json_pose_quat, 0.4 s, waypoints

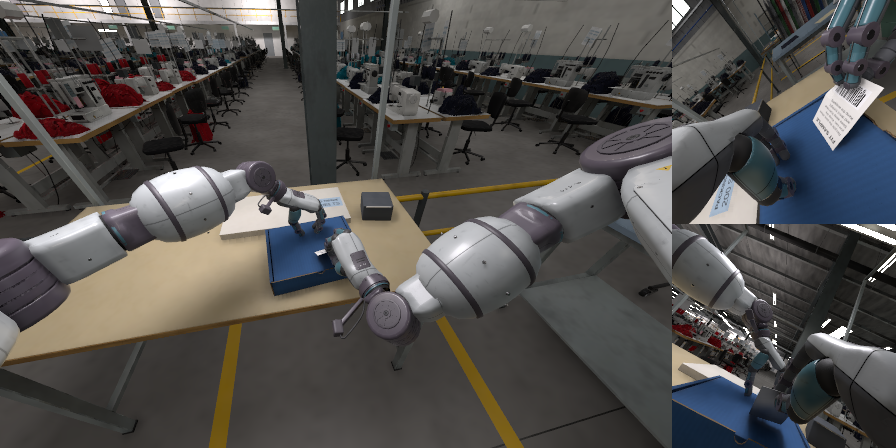R 639 -90 146, 78 20 -60, 60 6 80, 0, tips 22 44 152, 29 62 153, 6 64 154. L 801 -41 87, 6 -4 -100, -18 98 -5, 30, tips 21 -33 153, 30 -83 155, 6 -84 154. Base. Camera 219 -17 580, 76 -15 -63, -20 -98 0
{"right": {"position": [0.639, -0.090, 0.146], "rotation": [0.259, 0.579, 0.682, 0.365], "gripper": 0.000, "thumb": [0.022, 0.044, 0.152], "index": [0.029, 0.062, 0.153], "middle": [0.006, 0.064, 0.154]}, "left": {"position": [0.801, -0.041, 0.087], "rotation": [0.030, -0.093, 0.995, -0.023], "gripper": 0.030, "thumb": [0.021, -0.033, 0.153], "index": [0.030, -0.083, 0.155], "middle": [0.006, -0.084, 0.154]}, "base": [0.000, 0.000, 0.000]}

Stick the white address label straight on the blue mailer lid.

{"right": {"position": [0.646, -0.086, 0.149], "rotation": [0.262, 0.577, 0.680, 0.368], "index": [0.029, 0.062, 0.154]}, "left": {"position": [0.803, -0.042, 0.095], "rotation": [0.030, -0.090, 0.995, -0.024], "gripper": 0.029, "thumb": [0.019, -0.033, 0.153], "middle": [0.005, -0.083, 0.154]}, "base": [0.001, 0.000, 0.000]}
